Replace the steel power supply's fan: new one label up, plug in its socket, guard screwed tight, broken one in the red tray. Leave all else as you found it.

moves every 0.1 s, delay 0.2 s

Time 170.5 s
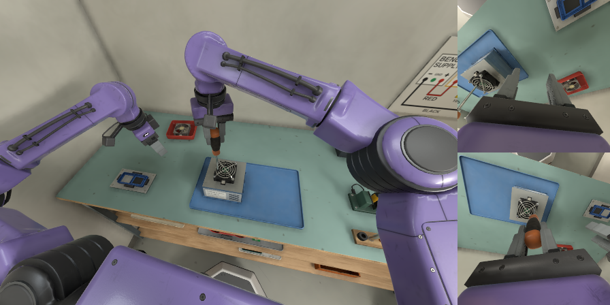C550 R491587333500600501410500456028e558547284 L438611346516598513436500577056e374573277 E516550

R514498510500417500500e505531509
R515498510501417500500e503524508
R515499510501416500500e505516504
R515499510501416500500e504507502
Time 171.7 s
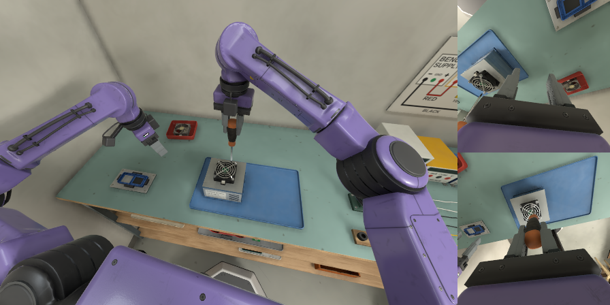C550 R503586342499600499600501497028e562558287 L438611346516598513436500577056e374573277 E516550

R508501505501416500500e502501500
R506502503501416500500e500506502
R504502502500420500500
R503502501500441500500
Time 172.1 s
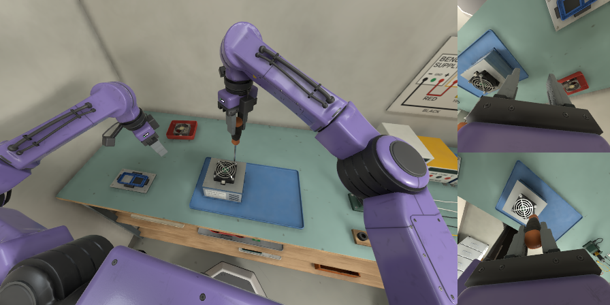C550 R506587343500600499566501575028e562558288 L438611346516598513436500577056e374573277 E516550

R501501501499465500500
R500501500500485500500
R500500500
hold
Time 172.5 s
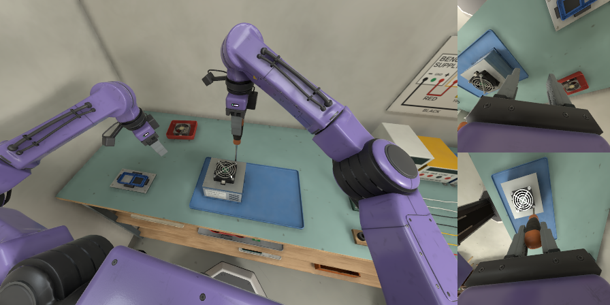C550 R506587344501600499521501598028e561561288 L438611346516598513436500577056e374573277 E516550

hold
R500502500
R500506500
R500509499
R500510499500504500500
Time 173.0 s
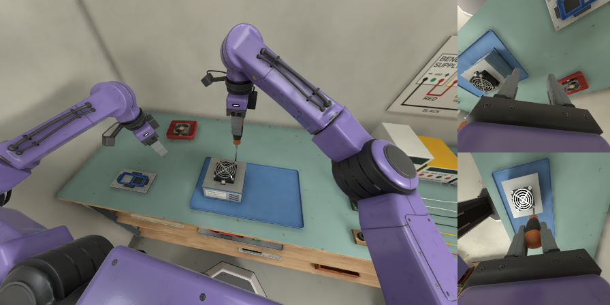C550 R506587344501600499519501598028e561561288 L438611346516598513436500577056e374573277 E516550

R501508499500524500500
R501505500500548500500e506490498
R500503500500569500500e506484496
R500502500499580500500
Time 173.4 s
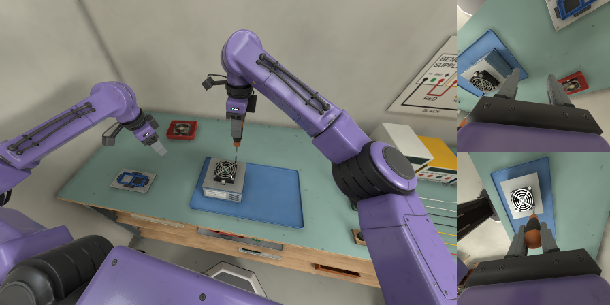C550 R506590344501600499530501595028e563561288 L438611346516598513436500577056e374573277 E516550

R500502501499584500500
R501502500499585500500e505477493
R501502500499585500500
R501502500499585500500
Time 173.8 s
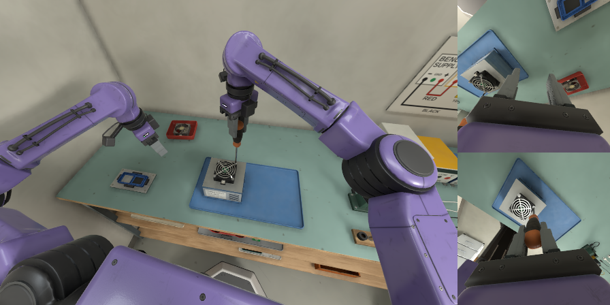C550 R506590344500600499590501545028e564554287 L438611346516598513436500577056e374573277 E516550

R500502500499586500500e501476491
R500502500499586500500
R500502500499586500500e498477491
R500502500499585500500
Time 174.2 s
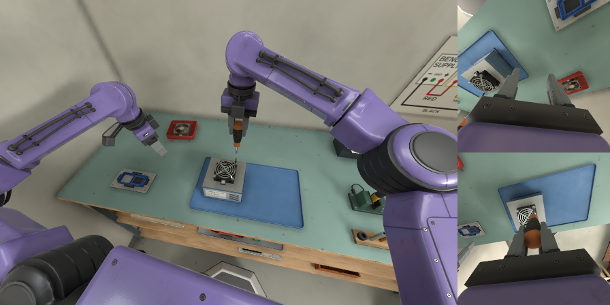C550 R507590344498600499591501458028e565547284 L438611346516598513436500577056e374573277 E516550

R499502500499585500500
R499502499499585499500e490477488
R499502499499585499500
R499502500499585499500
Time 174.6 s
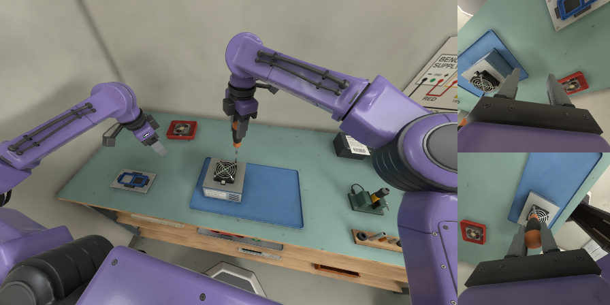C550 R507590344498600500524501403028e563540281 L438611346516598513436500577056e374573277 E516550

R500502500499585500500e483481487
R500502500499586500500
R500502500499586500500
R499502500499586500500e478486488
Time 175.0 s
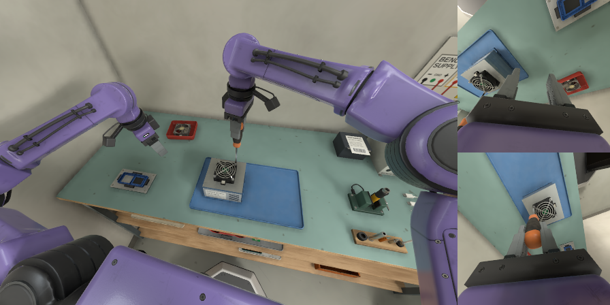C550 R506590344499600501440500420028e559533277 L438611346516598513436500577056e374573277 E516550

R499502500499585499500
R499502500499581499500e484494494
R500502500499560500500
R500502500500536500500
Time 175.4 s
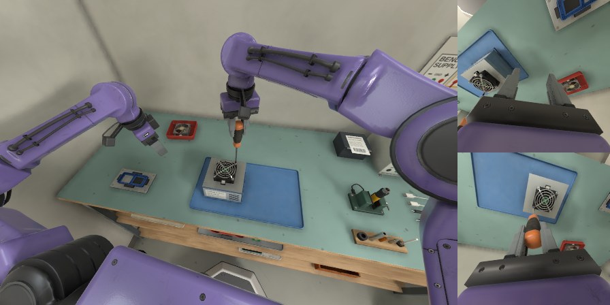C550 R506590344500600501400500498028e552529273 L438611346516598513436500577056e374573277 E516550

hold
hold
hold
hold
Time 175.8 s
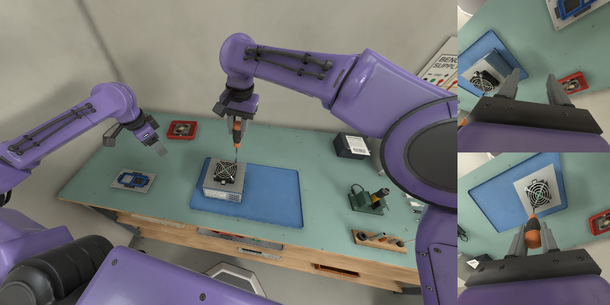C550 R506591344501600501408500538028e551529273 L438611346516598513436500577056e374573277 E516550

hold
R500498500
R500496500500496500500
R500495500500475500500
R500495499500451500500e515507507
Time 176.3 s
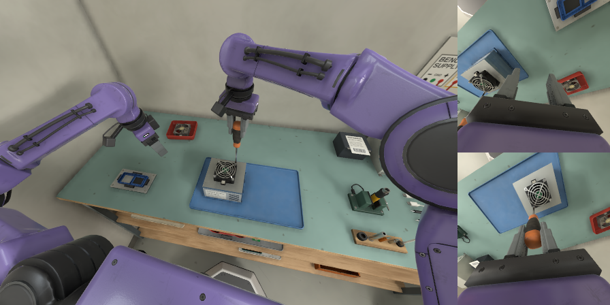C550 R506591344501600501408500539028e551529273 L438611346516598513436500577056e374573277 E516550

R500497499500430501500e521512511
R501499499500420501500
R501499500500417501500
R501500500500416500500e519519513
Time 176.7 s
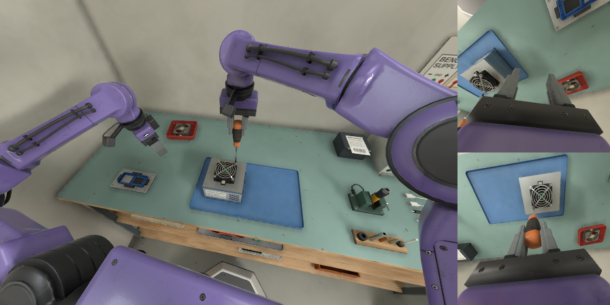C550 R506589343500600501400500492028e556531275 L438611346516598513436500577056e374573277 E516550

R500500500501416500500
R501500500501416500500
R501499500501416500500
R501499500501415500500e511523512
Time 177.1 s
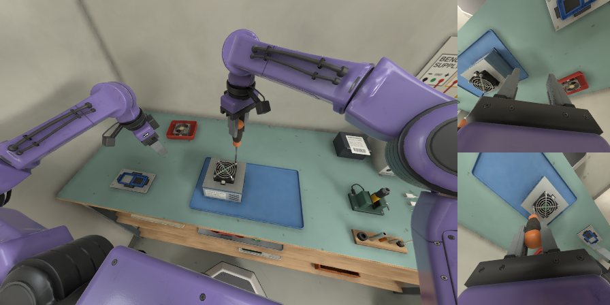C550 R506589343499600501443500418028e561537279 L438611346516598513436500577056e374573277 E516550

R501499500500415500500
R501500500500415500500
R501500501500415500500e504526511
R500500500500415501500
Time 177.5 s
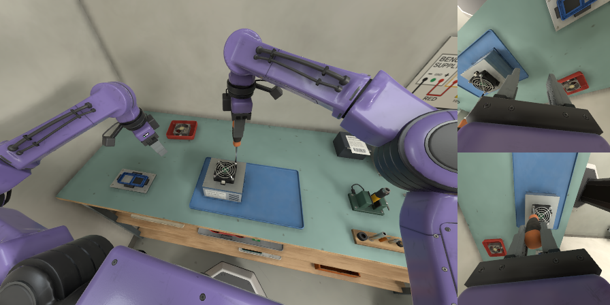C550 R507589343498600500529500404028e564543282 L438611346516598513436500577056e374573277 E516550

R500500500500415501500
R500500500500416501500e499526509
R500500500501416500500
R500500501501416500500
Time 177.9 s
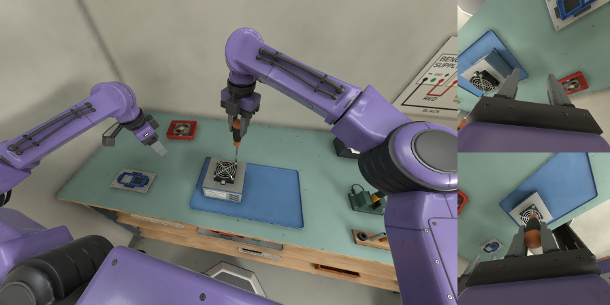C550 R507589343499600498593500463028e564551285 L438611346516598513436500577056e374573277 E516550

R500500501501415500500e495525507
R500500500500415500500e495521505
R499500500500415501500
R500501500500420500500
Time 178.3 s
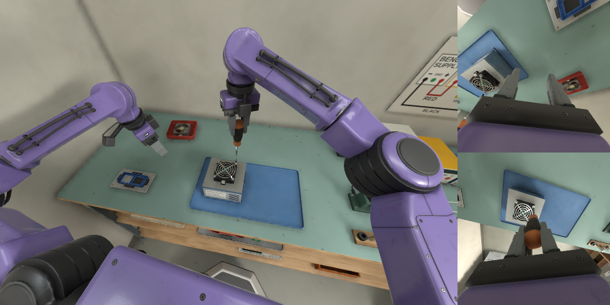C550 R507589344500600498587500549028e563558288 L438611346516598513436500577056e374573277 E516550

R500504500500440500500
R500507500500468500500
R500507500500509500500
R500505499500544500500e504490499
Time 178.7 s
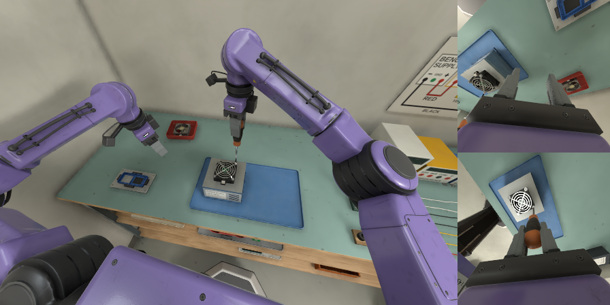C550 R507590344501600499527501596028e562563289 L438611346516598513436500577056e374573277 E516550

R500504500500569500500e507483496
R501503500499580500500e507479495
R501503500499584500500
R501503500499586500500
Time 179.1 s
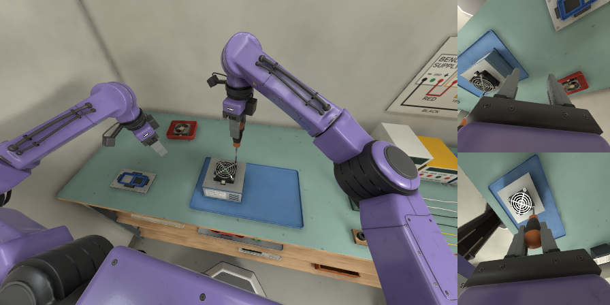C550 R506590344501600499562500579028e564559288 L438611346516598513436500577056e374573278 E516550

R500503500499586500500e503476493
R500503500499586500500
R500503500499586500500e500478492
R500503500499586500500
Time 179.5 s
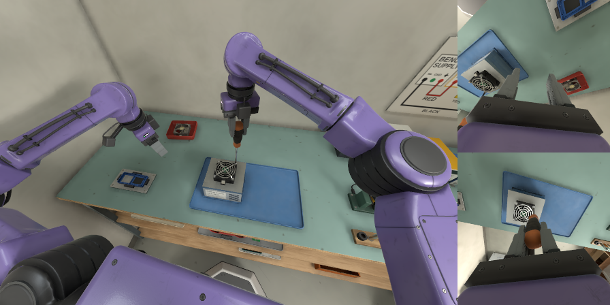C550 R507590344499600499600501502028e565552286 L438611346516598513436500577056e374573278 E516550

R500502500499587500500e498477491
R500502500499587500500
R500502500499586500500
R500502500499586500500e491477489
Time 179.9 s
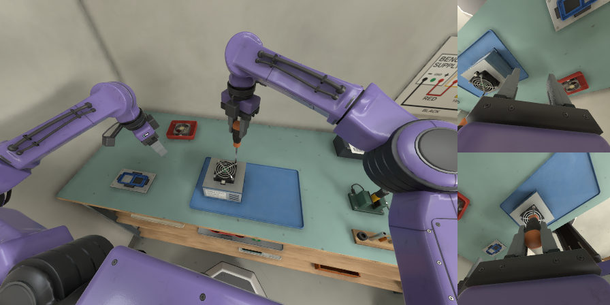C550 R507590344498600500564501423028e565544283 L438611346516598514436500577056e374573278 E516550

R499502500499586500500
R499502500499586500500e489482490
R499502500499586500500
R500502500499586500500e486484489
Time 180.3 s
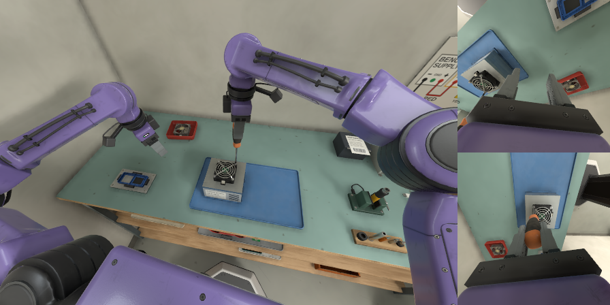C550 R506591344498600501480501402028e562537279 L438611346516598513436500577056e374573277 E516550

R500502500499586500500
R500502500499586500500
R499502500499586500500e479487488
R500502500499582500500
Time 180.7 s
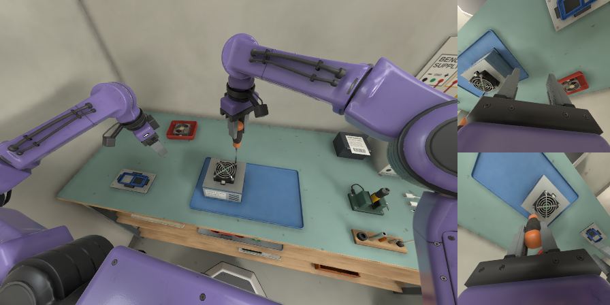C550 R506591344499600502411500454028e557532276 L438611346516598513436500577056e374573277 E516550

R500499500499562500500
R500496500500533500500
R500495500500492500500
R500495500500457500500
